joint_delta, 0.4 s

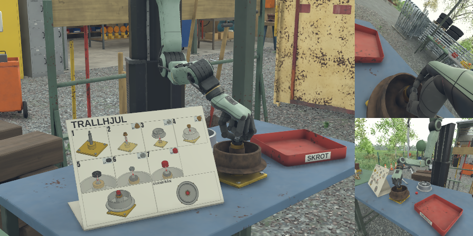R joints 1 8 93 27 -73 -46, 594 100 126, 3 2 -100, 72 69 3, 5, tips 22 38 128, 24 71 130, 8 54 76, -13 52 67. Torso joints 827. Base. Camera 2029 -529 614, -93 27 -25, 28 96 0

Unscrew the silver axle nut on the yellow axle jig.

R526609349608332173495t502510496i502490495m500499500r500500500 B500500500
